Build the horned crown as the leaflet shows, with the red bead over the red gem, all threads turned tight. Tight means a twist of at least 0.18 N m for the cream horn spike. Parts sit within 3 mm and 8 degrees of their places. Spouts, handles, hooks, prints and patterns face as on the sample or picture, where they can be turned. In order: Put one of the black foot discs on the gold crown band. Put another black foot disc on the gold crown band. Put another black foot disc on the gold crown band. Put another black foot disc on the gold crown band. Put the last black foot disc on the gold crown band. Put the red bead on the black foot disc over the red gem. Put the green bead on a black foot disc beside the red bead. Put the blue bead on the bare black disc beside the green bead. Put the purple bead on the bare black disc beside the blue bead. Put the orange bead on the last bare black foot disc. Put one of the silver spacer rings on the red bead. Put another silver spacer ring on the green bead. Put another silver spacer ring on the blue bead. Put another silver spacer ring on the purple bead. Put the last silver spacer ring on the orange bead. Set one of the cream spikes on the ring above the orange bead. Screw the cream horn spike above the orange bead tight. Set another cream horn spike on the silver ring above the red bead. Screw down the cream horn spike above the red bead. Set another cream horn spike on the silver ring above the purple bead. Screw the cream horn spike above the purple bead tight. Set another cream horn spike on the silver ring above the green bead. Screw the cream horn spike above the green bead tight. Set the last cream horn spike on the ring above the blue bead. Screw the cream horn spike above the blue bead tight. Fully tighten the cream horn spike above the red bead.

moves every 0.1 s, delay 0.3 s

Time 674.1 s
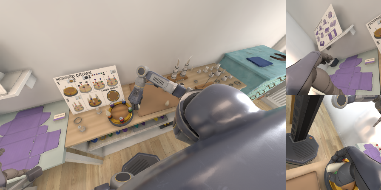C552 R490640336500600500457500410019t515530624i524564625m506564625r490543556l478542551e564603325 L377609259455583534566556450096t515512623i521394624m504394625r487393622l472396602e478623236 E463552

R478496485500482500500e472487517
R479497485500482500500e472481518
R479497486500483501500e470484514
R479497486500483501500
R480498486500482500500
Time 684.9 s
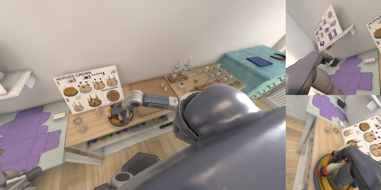C552 R463647321500600500403500524019t513528624i524563626m506562625r490541556l478541551e565611317 L377609259455583534566556450096t515512623i521394624m504394625r487393622l472396602e478624236 E463552

R499499496500541500500
R499500496501530500500t505512498i499494498m500496499
R499500496501516500500t502504499i499498499m500498499
Rt500499500i500501500m500501500
Rt500498500i500502500m500502500
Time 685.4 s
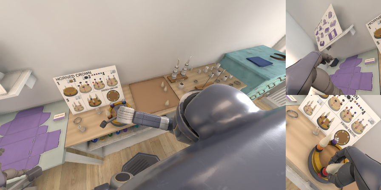C552 R463647321500600500456500590020t514527624i524562626m506561625r490543556l478542551e547629296 L377609259455583534566556450096t515512623i521394624m504394625r487393622l472396602e478624236 E463552

Rt501497500i500503500m500503500
Rt501496500i500504500m500504500
Rt501497500i500506500m500506500r500498504l500500503
Rt501500500m500506499r500499504l500499503
Ri500502499m500503499r500498507l501498506
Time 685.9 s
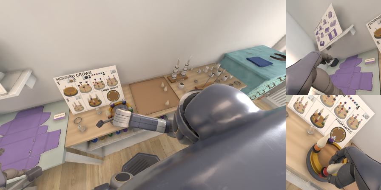C552 R463647321500600500464499593026t513524624i524566626m506565625r490543556l478542551e543631294 L377609259455583534566556450096t515512623i521394624m504394625r487393622l472396602e478624236 E463552

Rm500501500r500500504l500499503
R500500499500499500500m500499501r500500503l500500503
R500499499500490500500r500500502l500500502
R500499500500478500500r500500502
R501499500500464500500r500500502
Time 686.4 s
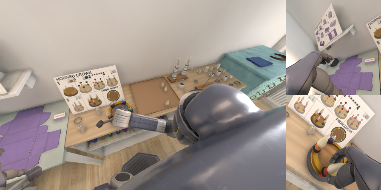C552 R463647320500600500463500593032t514523624i524570625m506571625r490541563l478540557e543631294 L377609259455583534566556450096t515512623i521394624m504394625r487393622l472396602e478624236 E463552

R502500499500454500500l501500501
R502500499500450500500r500499501
R501499499500449500500r500499501
R500499499499448500500l500499501
R500499499499448500500
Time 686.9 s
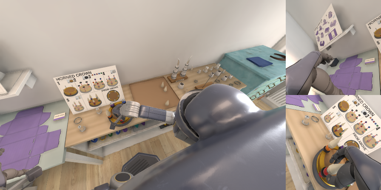C552 R463648320501600500417500556031t514523624i524570625m506570626r490541565l478540559e556624302 L377609259455583534566556450096t515512623i521394624m504394625r487393622l472396602e478624236 E463552

R499498501500449501500
R498497500500449501500
R498498499499449501500
R499498499499449501500
R499499498500449501500
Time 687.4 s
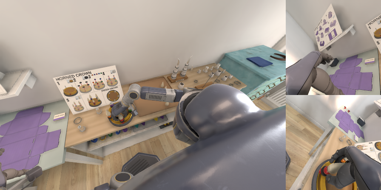C552 R463648320501600501407501463031t514523624i524570625m506570626r490540566l478539560e563602326 L377609259455583534566556450096t515512623i521394624m504394625r487393622l472396602e478624236 E463552

R500499498500448500500
R500499498500448500500e449483514
R499499499500451500500t501504500i500497500m500495499
R500499499500460500500i500496500
R500499499500471500500t500504500m500495500e472489502
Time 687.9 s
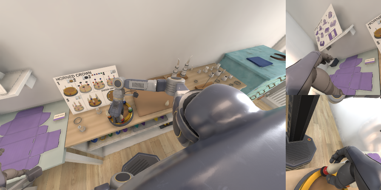C552 R463647320500600500478500402031t514523624i524570625m506570626r490540566l478539560e543594338 L377609259455583534566556450096t515512623i521394624m504394625r487393622l472396602e478624236 E463552

R501500499500485500500t500499500i499496500m500496500
R501500499500495500500i500496500m500496500
R501500499i500496500m500498500
Rt500504500i499500500
R500500500501502500500t501510498i499498499m500497498r500500498l501501498
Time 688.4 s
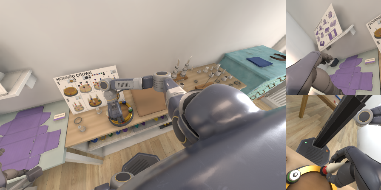C552 R463647320500600500533500405024t515526624i524565625m506563625r490540566l478539560e525588341 L377609259455583534566556450096t515512623i521394624m504394625r487393622l472396602e479623236 E463552

R500500500501511500500t501515496i499495498m500495497r500500497
R501500499500523500500i499494498m500494497r500500497l501500497
R501500499500536500500i499493498m500493498r500500497l501500497e534510498
R501499499500546500500r500500497
R501499499500550500500r500500497l500500498
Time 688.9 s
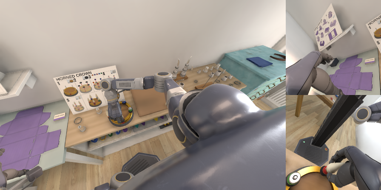C552 R463648320500600500522500402020t514528624i524564625m506563625r490540564l479540558e527588341 L377609259455583534566556450096t515512623i521394624m504394625r487393622l472396602e479623236 E463552

R501500499500551501500t503513497r500500497l500500498e549516484
R501500498500551501500
R501500498500551500500r500501497l500501498
R501500498500550500500
R501500497500549500500
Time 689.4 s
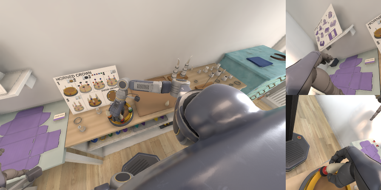C552 R463647320500600500438500421020t514528624i524564625m506562625r490540560l479540554e549596336 L377609259455583534566556450096t515512623i521394624m504394625r487393622l472396602e478624236 E463552

R501500497500549500500t504513497r500501499l500501498
R500500496500548500500
R500500496501549500500
R499500497501551500500r499501499
R499499497500552500500
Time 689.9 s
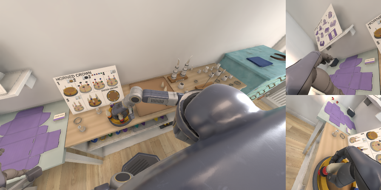C552 R463647321500600500400500503020t513528624i524564625m506562625r490541557l478541552e565605322 L377609259455583534566556450096t515512623i521394624m504394625r487393622l472396602e478624236 E463552

R498499497500551500500
R498499497500543499500t505514497i499495499r500501499
R499500496500532499500t505513497i500496499m500495498
R499500496501518499500t502505499i500499500m500498499
Rt500499500i500501500m500501500r500499500
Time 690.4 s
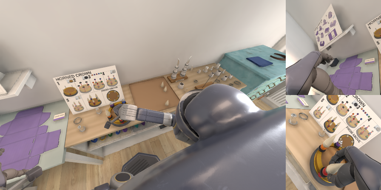C552 R462647321499600500444500583020t513527624i523563625m506562625r490542556l478541551e552626302 L377609259455583534565556450096t515512623i521394624m504394625r487393622l472396602e478624236 E463552

R499500497t500498500i500502500m500501500
Rt501497500i500503500m500502500
Rt501496500i500504500m500503500
R500500498500500500500t501498500i500502500m500502499
R501500499
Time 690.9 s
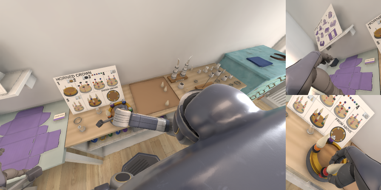C552 R463647321500600500464500593024t512525624i524565625m506564626r490542556l478541551e543630295 L377609259455583534566556450096t515512623i521394624m504394625r487393622l472396602e478624236 E463552

hold
R501500499500491500500
R500499499500480500500t501501500i500501500m500503500r500500503l500500503e519492512
R500499500500467500500
R501500500500455500500r500499503l500499502
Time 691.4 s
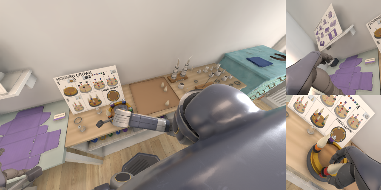C552 R463647320500600500462500593029t513523624i524567625m506567625r490542556l478541551e543630295 L377609259455583534566556450096t515512623i521394624m504394625r487393622l472396602e478624236 E463552

R502500499500450500500t501500500i500501500r500499505l501497503
R501499498500449500500t501500500i500501500l501498504
R500499499500449500500r500500504l501500502
R500499500500449500500i500501500r500500502l501500502
R499498500499449501500r500500502l500500502
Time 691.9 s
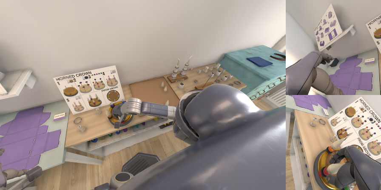C552 R463648320501600500409501542031t514523624i524568625m506570625r490540561l478539555e560620308 L377609259455583534565556450096t515512623i521394624m504394625r487393622l472396602e478624236 E463552

R499498500499450501500r500500502
R498498500499450501500l500500502
R498498499499450501500
R499498498500449501500
R500499498500448500500
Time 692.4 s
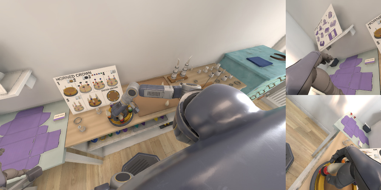C552 R463648320501600501413501451031t515523624i524570625m506570625r490540565l478539558e562598330 L377609259455583534565556450096t515512623i521394624m504394625r487393622l472396602e478623236 E463552

R499499499500448500500e449484515
R499499499500449500500t500501500m500499500
R500499498500457500500t500505500i500496500m500496500
R500500498500468500500e468488502
R501500499500481500500t500504500m500496500
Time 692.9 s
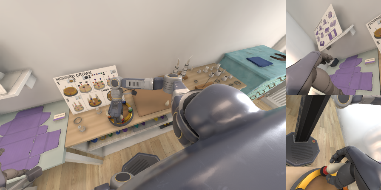C552 R463647320500600500491500400031t515523624i524570625m506570625r490541566l479539559e539591340 L377609259455583534566556450096t515512623i521394624m504394625r487393622l472396602e478623236 E463552

Rt500499500i500496500m500496500
R501500499500499500500m500496501
Ri500496501m500496501
R500500499501500500500t500505499i499500500m500500499
R500500500t501511498i499498499m500498498r500500498l500500498
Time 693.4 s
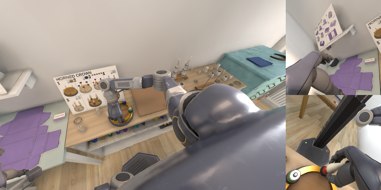C552 R463647320500600500532499405024t515526625i524565625m506564625r490541566l479539559e525586342 L377609259455583534566556450096t515512623i521394624m504394625r487393622l472396602e479623236 E463552

R500500500500503500500t501516496i499495497m500496497r500500497l501500497
R500499499500513500500i499494498m500494498
R501499499500525500500i499492498m500493498r500500497l501501497
R501499499500538501500t502513497r500500497e537511497
R501499499500547501500l500501498
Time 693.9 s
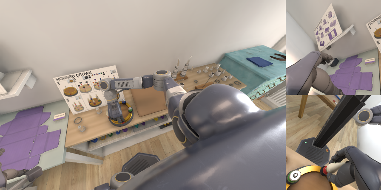C552 R463647320500600500529500404021t514528624i524565625m506563625r490540564l479539557e525586342 L377609259455583534566556450096t515512623i521394624m504394625r487393622l472396602e479623236 E463552

R501500498500551500500i499493498r500500497l500500498e549515489
R500500499500551500500
R500499499500551500500t504514496r500501497l500501498
R501499498500551500500e540509481
R501500498500549500500
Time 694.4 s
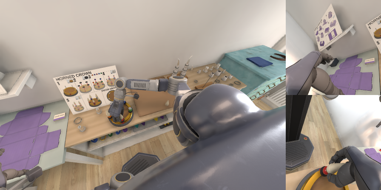C552 R463647320500600500451500413020t513528624i524563625m506562625r490540560l479540554e545593338 L377609259455583534566556450096t515512623i521394624m504394625r487393622l472396602e478623236 E463552

R501500498500547500500r500501498l500501499
R500500497500546500500e513524475
R500500497500546500500
R500500497500548500500
R499500497500550499500
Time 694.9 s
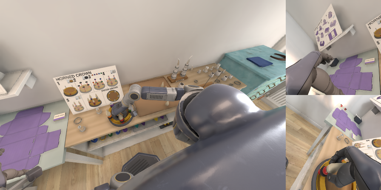C552 R463647321500600500401500487020t514528624i524564625m506562625r490542557l478541552e565599327 L377609259455583534566556450096t515512623i521394624m504394625r487393622l472396602e478624236 E463552

R499499497500551499500
R499499498500551500500
R499499498501543500500t506515496r499501500
R499500497501532499500t505513497i499496499m499495498
R499500497500519498500t502506499i500499500m500498499r500501500
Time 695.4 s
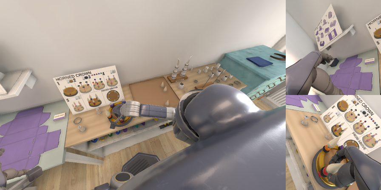C552 R462647321499600500430500571020t513527624i524563625m506562625r490542556l478542551e558620308 L377609259455583534565556450096t515512623i521394624m504394625r487393622l472396602e478623236 E463552

Rt500499500i500501500m500501500r501499500
R500500498500501499500t500498500i500502500m501502500
Rt500497500i500503500m500503500
Rt500497500i500504500m500503500
R501501498
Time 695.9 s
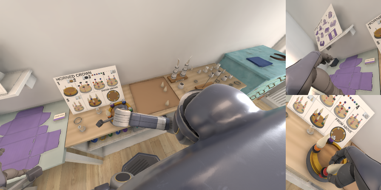C552 R462647321499600500464500593023t512526624i524563625m506564625r490542556l478542551e544629298 L377609259455583534566556450096t515512623i521394624m504394625r487393622l472396602e478623236 E463552

Rt500499500
R501500499500499500500t501500500i500502500m500503500r500500502l500499501
R500500499500491500500i500501500r500499502
R500500500500480500500t502501500i500501500r500498503l500500503e519491513
R501499500500467500500i500501500r499499505l500499503
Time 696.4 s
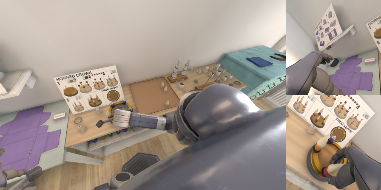C552 R463647320500600500464500593030t512523624i524567625m506567626r491542556l478542551e544629298 L377609259455583534566556450096t515512623i521394624m504394625r487393622l472396602e478623236 E463552

R501499499500456500500r499500505
R501500498500450500500r500499503l501498504e539462540
R501500498500448500500r500500502
R501500499500449500500r500500502l501499503
R500499500499451501500
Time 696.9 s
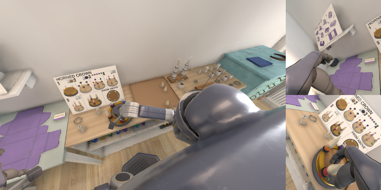C552 R462647320500600500420500559031t514524624i524569625m506570626r490540563l478540555e556622307 L377609259455583534566556450096t515512623i521394624m504394625r487393622l472396602e478623236 E463552

R500498500499452501500r500500502l500500502e495461533
R499497500500453501500
R498498499500452501500
R499499499500450500500
R499499498499449500500
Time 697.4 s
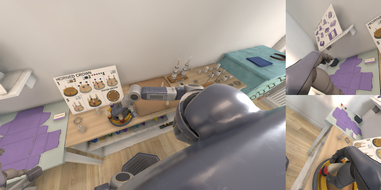C552 R463648320501600500404501470031t514524624i524569625m506570626r490540566l479539559e565598328 L377609259455583534565556450096t515512623i521394624m504394625r487393622l472396602e478624236 E463552

R499498498499449500500
R500499498500449501500e450486514
R500499499500448501500
R500499499500454500500t501504500i500496500m500494499
R500499499500465500500e464489502
